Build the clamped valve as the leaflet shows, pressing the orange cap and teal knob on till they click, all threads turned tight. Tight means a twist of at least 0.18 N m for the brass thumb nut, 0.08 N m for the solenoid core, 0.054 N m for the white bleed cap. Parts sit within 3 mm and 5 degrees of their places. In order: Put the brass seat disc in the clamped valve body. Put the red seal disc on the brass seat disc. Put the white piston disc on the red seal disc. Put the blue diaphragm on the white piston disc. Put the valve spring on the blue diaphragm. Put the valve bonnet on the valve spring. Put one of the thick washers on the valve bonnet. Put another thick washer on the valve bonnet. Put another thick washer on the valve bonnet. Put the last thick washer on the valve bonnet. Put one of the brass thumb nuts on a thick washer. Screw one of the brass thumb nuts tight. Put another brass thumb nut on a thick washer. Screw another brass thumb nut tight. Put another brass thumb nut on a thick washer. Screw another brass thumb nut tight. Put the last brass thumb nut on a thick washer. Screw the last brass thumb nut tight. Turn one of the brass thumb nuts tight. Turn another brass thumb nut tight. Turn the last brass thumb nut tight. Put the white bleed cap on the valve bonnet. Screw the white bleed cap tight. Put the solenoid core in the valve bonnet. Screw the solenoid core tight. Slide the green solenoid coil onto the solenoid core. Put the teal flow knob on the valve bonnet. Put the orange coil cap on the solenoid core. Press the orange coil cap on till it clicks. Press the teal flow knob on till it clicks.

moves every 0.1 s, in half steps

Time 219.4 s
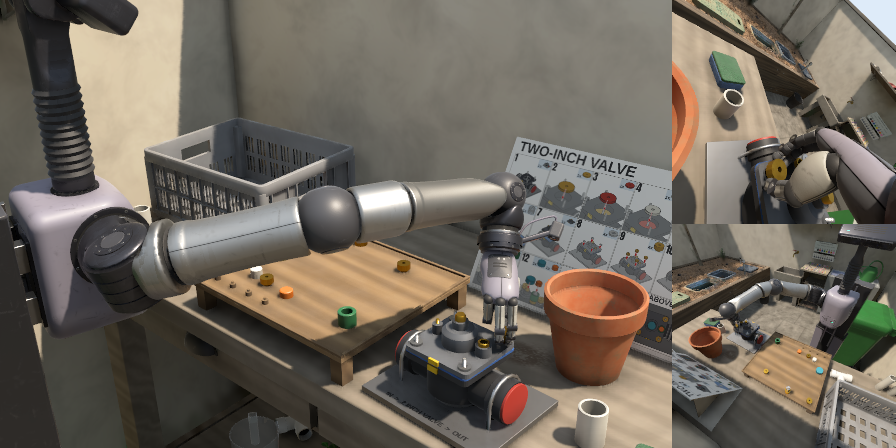C525 R556663498499600500482500402021t511523604i521556605m505557605r492534551e493610487

R496498500500392498500m500502499
R496498500500368498500
R494498502500360500500i500502500r500500501
R494498502500358500500r500500502e454504369
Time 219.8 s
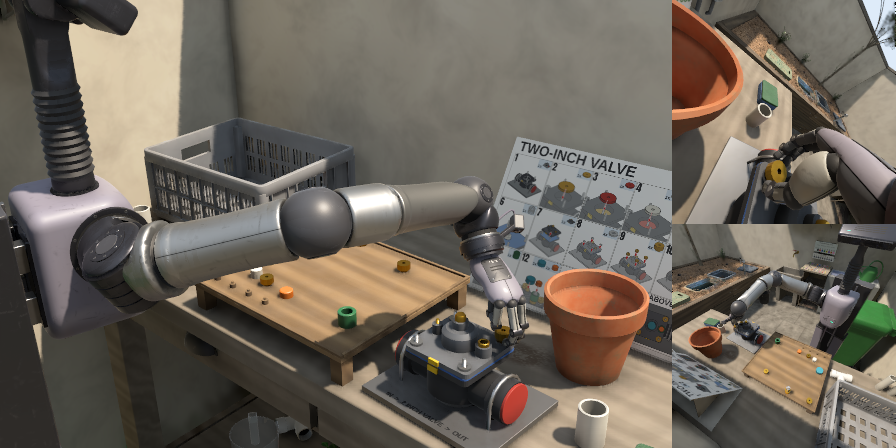C525 R556663497500600500542500409026t512519604i521558605m505559605r492534551e489604471

R494498504500358500500
R496498504500358498500t501500500r500500502
R496496504502358498500m500501501r500500502
R496496502500360498500i499500500r500500502
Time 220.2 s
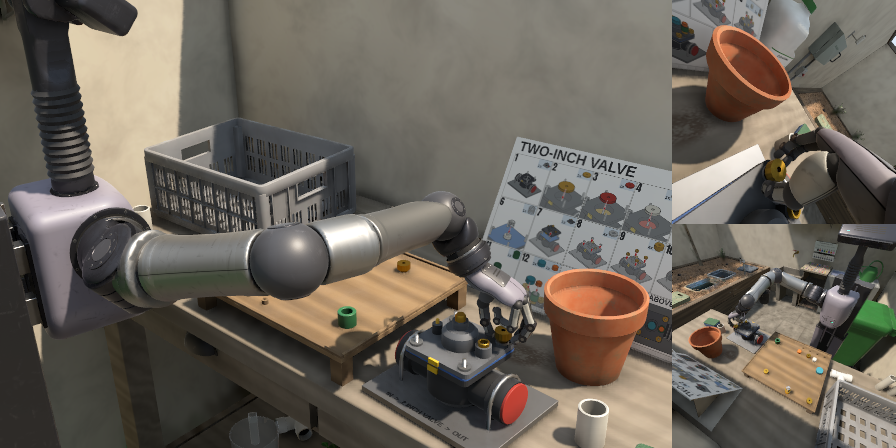C525 R556663497499600500593501463027t512519604i521559605m505559605r492534554e481608452

R498496502500388496500
R498496500500430496500
Rr500500501
hold
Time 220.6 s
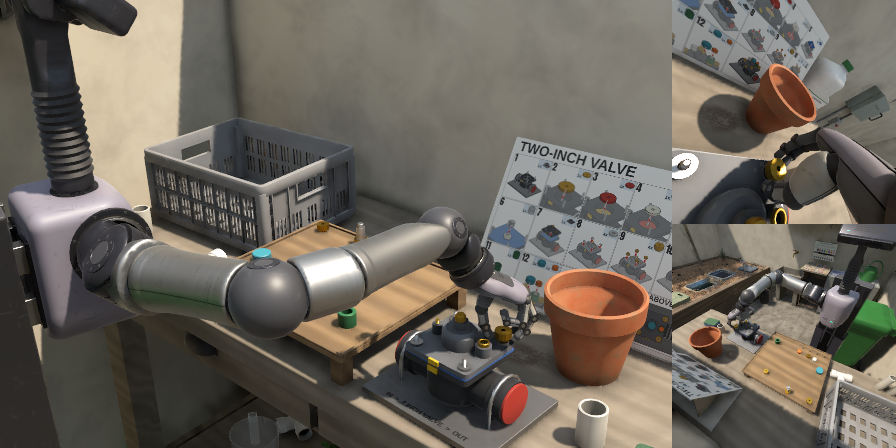C525 R556662497500600501600500510028t512519604i520559605m505560605r492534555e477613443

R498498502500496500500
hold
hold
R500498502500502500500t500501500i500498500m500498500
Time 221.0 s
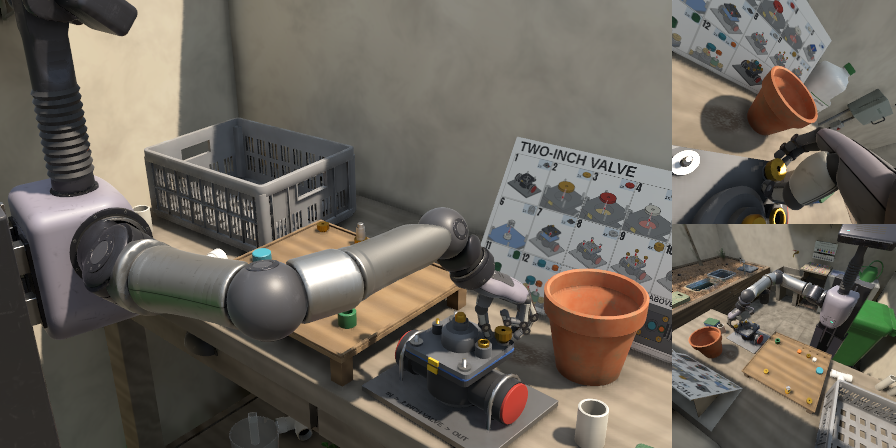C525 R556662497500600501599500512028t512519604i520559605m505560605r492534556e476614443

R498500502500510500500t500504500i500495500m500494500
R498500502498544502500
R498500502498582502500t500504501i500496500m500495500
R498500502498614502500t500499500i500499500m500498499
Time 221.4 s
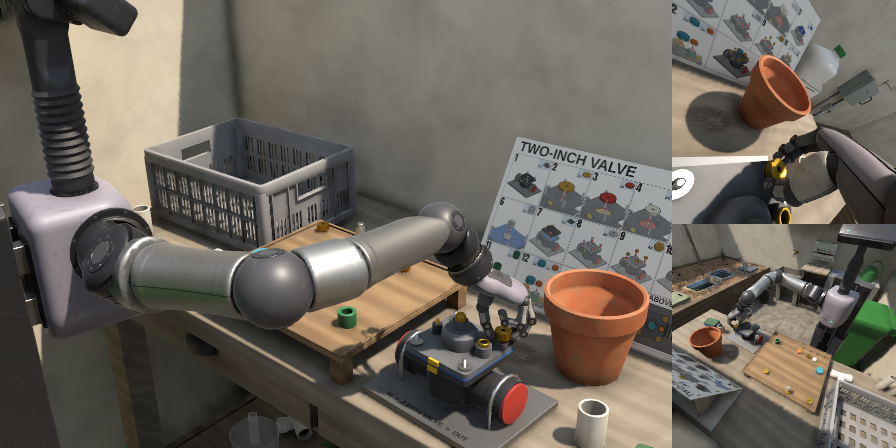C525 R556663497499600500599501487021t512522605i520556606m505556606r492534556e478611446

R498500502498632500500t501506499i499496499m500495498r500500499
R498498502498640498500t502514495i499492497m499492496r500500497e552462607
R498496502498642498500t502519494i499490497m499490496
R498496502498642498500
